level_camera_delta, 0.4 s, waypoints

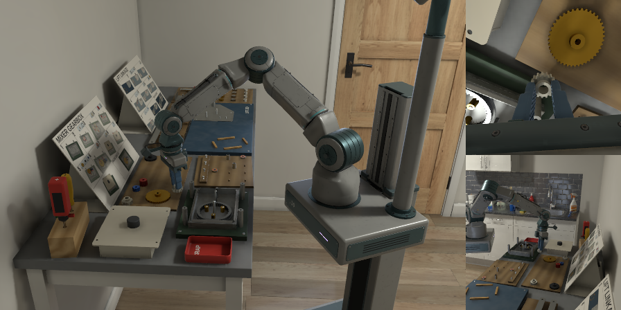R -183 763 1358, 6 100 5, -52 -1 86, 20. Base. Camera 842, 0 44 90, 100 -1 0

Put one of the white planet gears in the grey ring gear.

R608470376506494489480
